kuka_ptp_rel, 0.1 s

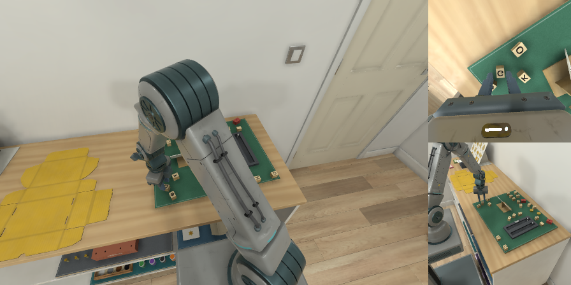R joints -37 32 -3 117 2 31 -34, 430 252 60, 1 0 -100, 91 -41 1, 29. Torso joints 507. Base. Camera 2 134 719, 68 -14 -72, -20 -98 0

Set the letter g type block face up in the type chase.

PTP_REL {A1 0.03, A2 0.59, A3 0.06, A4 0.03, A5 0.00, A6 -0.63, A7 0.02}
